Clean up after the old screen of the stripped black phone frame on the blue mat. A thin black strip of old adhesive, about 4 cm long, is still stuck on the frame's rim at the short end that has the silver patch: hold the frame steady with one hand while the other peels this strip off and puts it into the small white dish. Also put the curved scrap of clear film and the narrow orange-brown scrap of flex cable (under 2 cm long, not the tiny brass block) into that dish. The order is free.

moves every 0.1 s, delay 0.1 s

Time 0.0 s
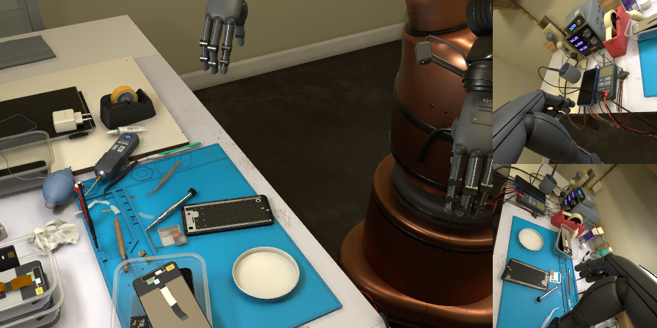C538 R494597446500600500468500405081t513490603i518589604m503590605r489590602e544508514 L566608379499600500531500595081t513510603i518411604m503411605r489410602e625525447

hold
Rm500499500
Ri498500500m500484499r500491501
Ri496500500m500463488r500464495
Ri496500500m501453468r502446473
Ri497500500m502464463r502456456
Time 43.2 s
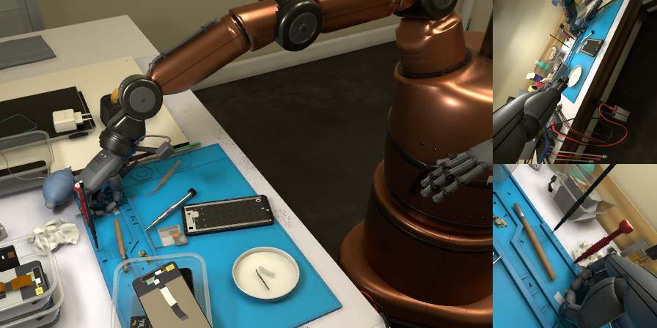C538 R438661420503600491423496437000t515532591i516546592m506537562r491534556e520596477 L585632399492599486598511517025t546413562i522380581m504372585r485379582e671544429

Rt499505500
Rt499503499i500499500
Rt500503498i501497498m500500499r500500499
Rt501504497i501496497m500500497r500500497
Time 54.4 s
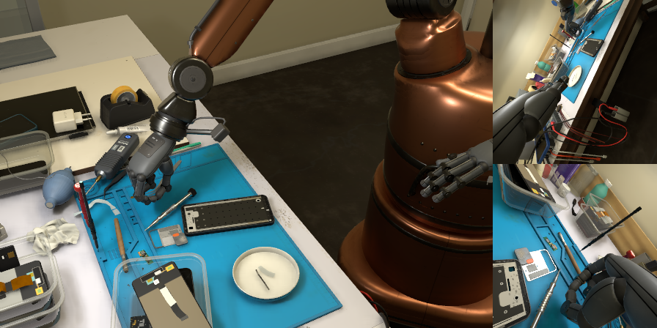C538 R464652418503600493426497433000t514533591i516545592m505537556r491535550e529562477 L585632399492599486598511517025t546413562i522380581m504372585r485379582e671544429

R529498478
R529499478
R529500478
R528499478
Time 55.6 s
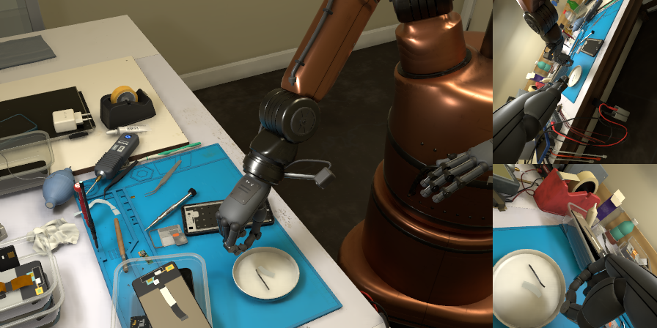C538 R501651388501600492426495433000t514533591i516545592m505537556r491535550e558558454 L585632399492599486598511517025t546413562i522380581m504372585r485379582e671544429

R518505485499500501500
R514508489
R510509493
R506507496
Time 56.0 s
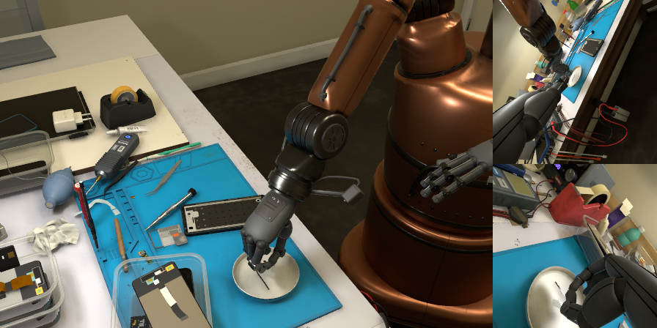C538 R508654382500600491426494433000t514533591i516545592m505537556r491535550e564562449 L585632399492599486598511517025t546413562i522380581m504372585r485379582e671544429

R503504498
hold
R500500500
hold
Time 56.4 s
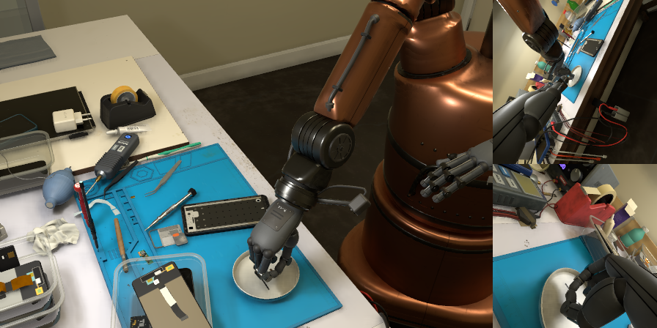C538 R509656381500600491426494433000t514533591i516545592m505537556r491535550e564563449 L585632399492599486598511517025t546413562i522380581m504372585r485379582e671544429

hold
R500501500
R501503500
R501505501
R500507501
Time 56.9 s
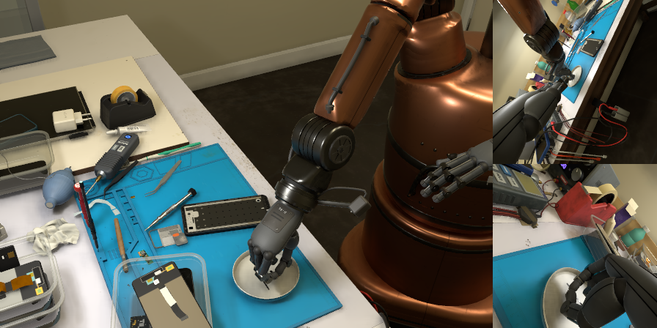C538 R510657381500600491426494433000t514533591i516545592m505537556r491535550e564563449 L585632399492599486598511517025t546413562i522380581m504372585r485379582e671544429

R500506500
R501504500t500503499r500500499
Rt500501500i500499500r500500499
Rt500499500i500501500r500500501
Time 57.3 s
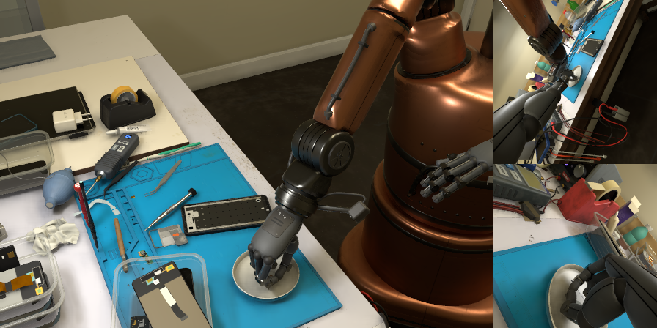C538 R510659382500600491426494433000t514533591i516545592m505537556r491535550e563564448 L585632399492599486598511517025t546413562i522380581m504372585r485379582e671544429

Rt500496500i500504500r500500501
Rt500494500i499506500
Rt500496500i499506500m500500502r500500502
Rm500500504r500499503
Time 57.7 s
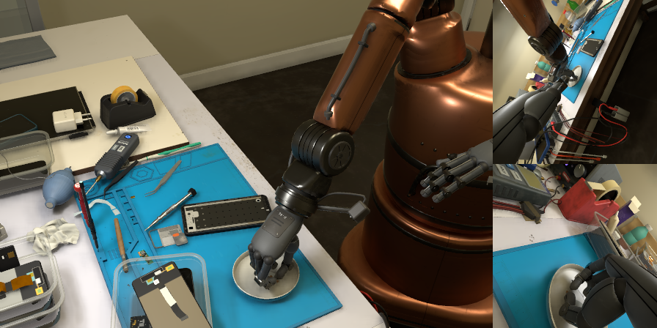C538 R510659382500600491426494433003t514528591i515550592m505537557r491535551e563564448 L585632399492599486598511517025t546413562i522380581m504372585r485379582e671544429

Rm500500504r500499504
Rm500500504
Rm500500502r500500502
Rm500500502
hold
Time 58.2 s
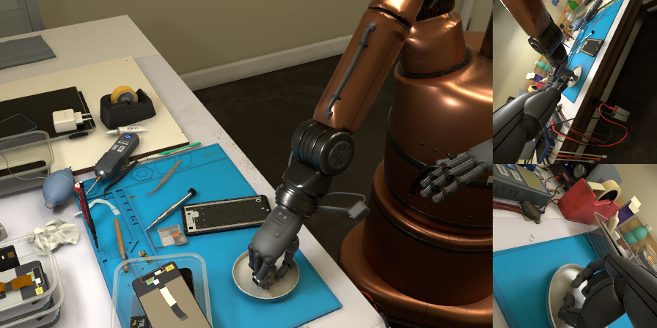C538 R510659382500600491426494433004t514528591i515552592m505536562r491534555e563564448 L585632399492599486598511517025t546413562i522380581m504372585r485379582e671544429

hold
R500493500
R500484501t500494500i499505500
R499472504t499484501i498516500
R497462510t497484500
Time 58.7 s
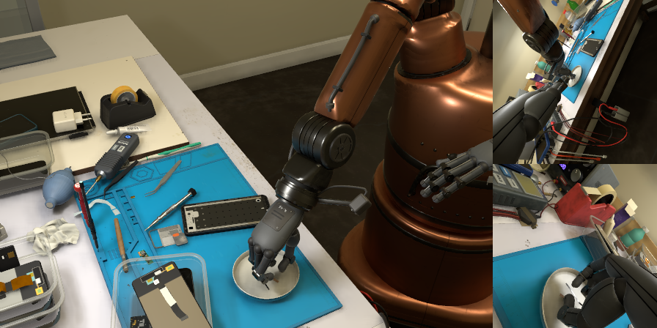C538 R509653382500600491426494433012t514522591i514557592m505536562r491534555e565560450 L585632399492599487598511517025t546413562i522380581m504372585r485379582e671544429

R493460521t498489500i499511499
R489465533
R487469540t501498499
R486471541
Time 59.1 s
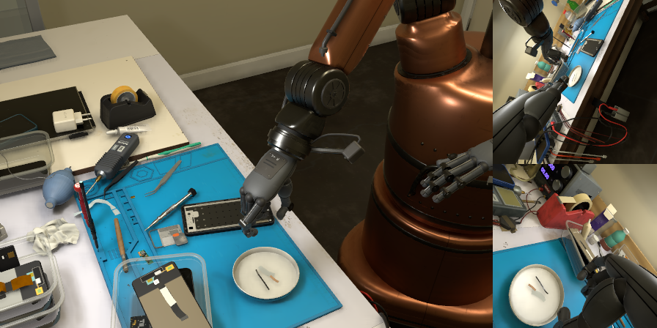C538 R505637395500600491426494433029t512511591i513568591m505536562r491534555e563545462 L585632399492599487598511517025t546413562i522380581m504372585r485379582e671544429

R487473539
R488476536
R492483527
R495490516
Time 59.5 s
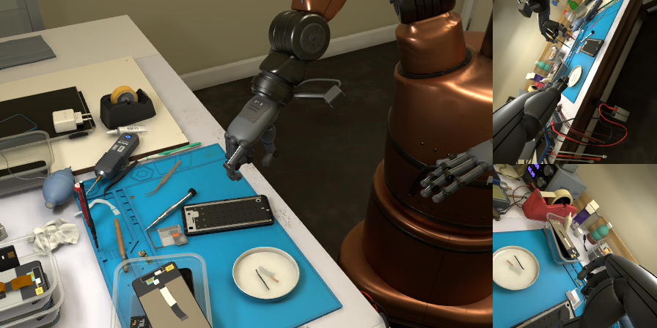C538 R501627411501600491426494433029t513511591i513568591m505536562r491534555e559535476 L585632399492599486598511517025t546413562i522380581m504372585r485379582e671544429

R498495507
R499498502
hold
hold
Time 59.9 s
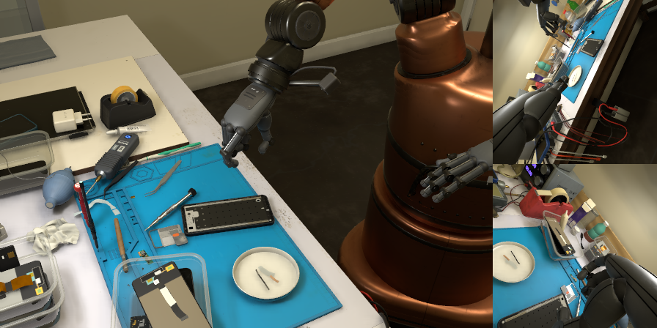C538 R500626412501600491426494433029t513511591i513568591m505536562r491534555e559534478 L585632399492599486598511517025t546413562i522380581m504372585r485379582e671544429

hold
hold
hold
hold
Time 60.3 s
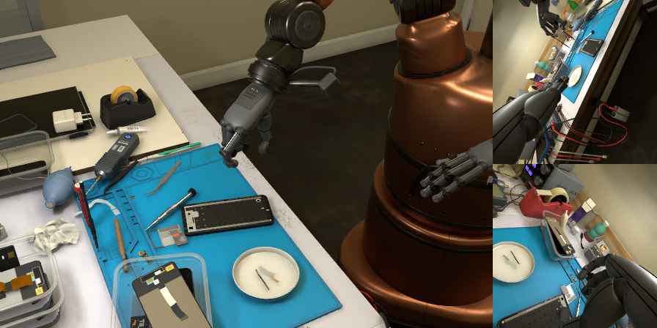C538 R500626412501600491426494433029t513511591i513568591m505536562r491534555e559534478 L585632399492599486598511517025t546413562i522380581m504372585r485379582e671544429

hold
hold
hold
hold
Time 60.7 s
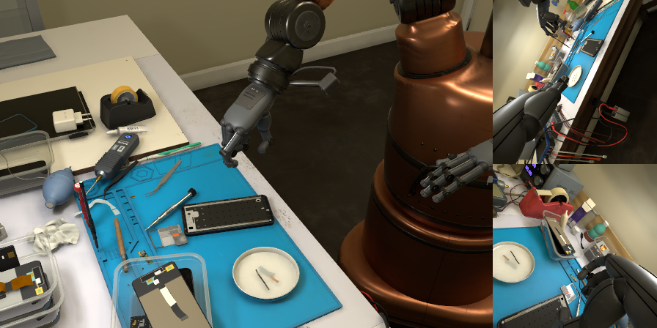C538 R500626412501600491426494433029t513511591i513568591m505536562r491534555e559534478 L585632399492599486598511517025t546413562i522380581m504372585r485379582e671544429

done
